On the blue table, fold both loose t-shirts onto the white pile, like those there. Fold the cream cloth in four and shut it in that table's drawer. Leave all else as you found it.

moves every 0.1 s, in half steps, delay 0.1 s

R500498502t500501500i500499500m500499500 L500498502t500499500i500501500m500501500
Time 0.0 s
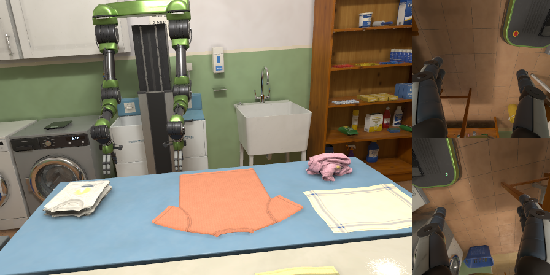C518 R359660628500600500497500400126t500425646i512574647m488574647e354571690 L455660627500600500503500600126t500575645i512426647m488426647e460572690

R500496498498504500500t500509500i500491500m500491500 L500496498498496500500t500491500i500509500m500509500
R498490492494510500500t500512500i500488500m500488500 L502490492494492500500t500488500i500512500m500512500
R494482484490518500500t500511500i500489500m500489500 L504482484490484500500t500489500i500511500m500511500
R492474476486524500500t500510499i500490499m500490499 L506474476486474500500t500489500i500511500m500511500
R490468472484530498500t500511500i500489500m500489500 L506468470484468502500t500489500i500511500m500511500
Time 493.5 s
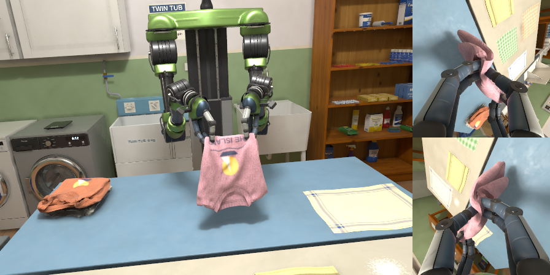C518 R499578484529582451446556563002t500488646i512507647m488507646e456599585 L531578487481583447457444429002t500513646i512494648m488495647e556599594

R500444504e500444500 L500444504e500444500
R500454502e500454500 L500454504e500454500
hold
R500488502 L500488502
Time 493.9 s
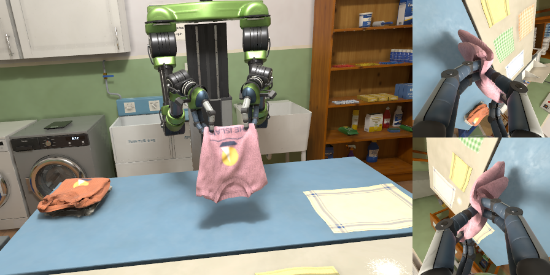C518 R498571484529582451446556563002t500488646i512507647m488507646e456592585 L531571487481583447457444429002t500513646i512494648m488495647e556592594

hold
hold
hold
hold
hold
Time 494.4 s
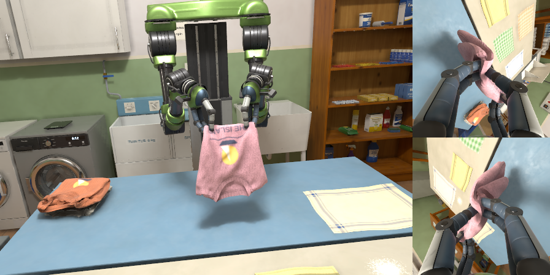C518 R498570484529582451446556563002t500488646i512507647m488507646e456591585 L531571487481583447457444429002t500513646i512494648m488495647e556591594

hold
hold
B500497500
B498491499
B497484498
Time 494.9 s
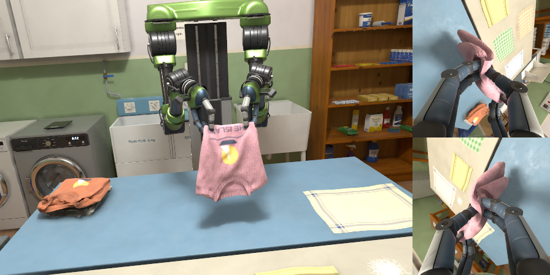C518 R497571484528583451446556563002t500488646i512507647m488507646e455591585 L530571487481583447458444429002t500513646i512494648m488495647e555591594

B495477497
B494470496
B493463495
B492457494
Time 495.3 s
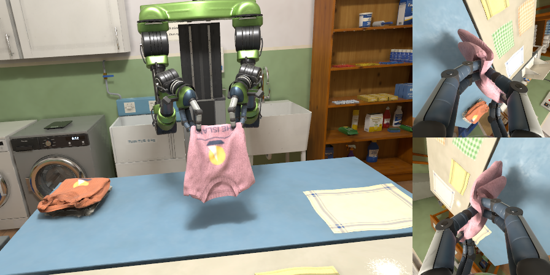C518 R483570486528582451447556564002t500488646i512507647m488507646e441591587 L516571489480583447457444429002t500513646i512494648m488495647e542591595

B490451494
B489446493
B489442493
B488439492
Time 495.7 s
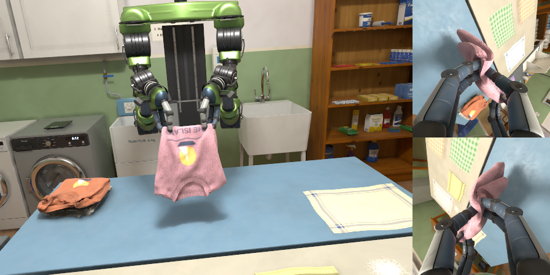C518 R457570489527582450448556565002t500488646i512507647m488507646e417591591 L490571491479583448455444430002t500513646i512494648m488495647e518591597

B487436492
B486433491
B486431491
B486431491
